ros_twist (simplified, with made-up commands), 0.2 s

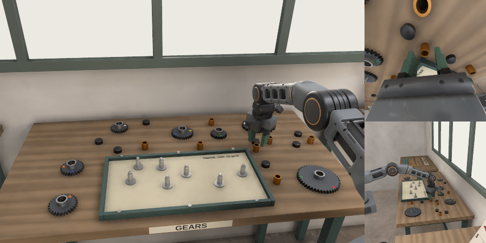R 666 -140 52, 0 0 -100, -91 -41 0, 40. Base. Camera -112 548 710, 78 -38 -51, -42 -91 2

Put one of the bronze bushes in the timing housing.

twist: {linear: {x: 0.001, y: -0.001, z: -0.093}, angular: {x: 0.00, y: -0.01, z: 0.00}}
gripper: {position: 0.040}
cmd_vel: {linear: {x: 0.000, y: 0.000}, angular: {z: 0.00}}
